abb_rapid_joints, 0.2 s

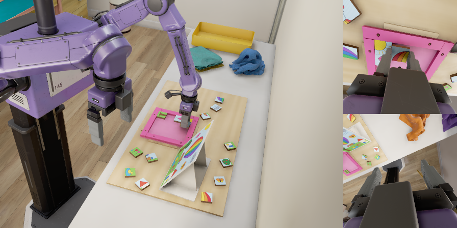R joints 140 36 59 74 -7 -128 77, 530 -247 1254, 0 0 -100, 0 -100 0, 94. L joints 132 9 -7 109 6 -25 10, 451 322 851, 0 -1 -100, 25 -97 1, 38. Torso joints 776. Base. Camera 936 -708 1781, -38 69 -62, 85 52 7
T_ROB_R: MoveAbsJ [140.2,35.7,58.5,74.3,-7.1,-128.3,77.4], vmax, fine, tool0;
T_ROB_R: g_MoveTo 94.0;
T_ROB_L: MoveAbsJ [131.7,9.2,-7.3,109.4,5.7,-25.3,9.9], vmax, fine, tool0;
T_ROB_L: g_MoveTo 38.1;
Set_torso [775.7];
Set_base [0.0,0.0,0.0];

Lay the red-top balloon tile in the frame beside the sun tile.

T_ROB_L: MoveAbsJ [131.1,8.9,-7.4,109.4,5.7,-24.2,10.0], vmax, fine, tool0;
T_ROB_L: g_MoveTo 27.1;
